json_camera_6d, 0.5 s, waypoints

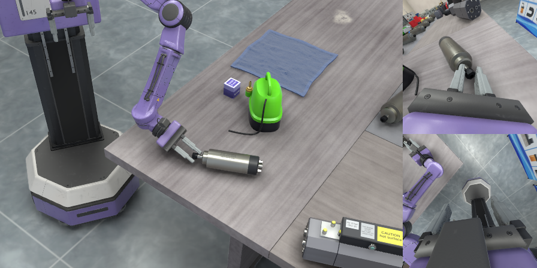R -368 -292 1510, -2 72 70, -95 21 -23, 94. L -21 69 1683, 77 63 -10, -64 77 -7, 25. Camera 2007, 2 -72 -70
{"right": {"position": [-0.368, -0.292, 1.510], "rotation": [0.311, 0.667, -0.677, -0.950, 0.206, -0.233], "gripper": 0.094}, "left": {"position": [-0.021, 0.069, 1.683], "rotation": [-0.035, -0.118, -0.992, -0.637, 0.767, -0.069], "gripper": 0.025}}

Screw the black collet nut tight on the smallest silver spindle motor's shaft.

{"right": {"position": [-0.367, -0.291, 1.509], "rotation": [0.311, 0.667, -0.677, -0.950, 0.206, -0.234], "gripper": 0.094}, "left": {"position": [-0.021, 0.073, 1.692], "rotation": [0.170, -0.343, -0.924, -0.663, 0.654, -0.365], "gripper": 0.022}}
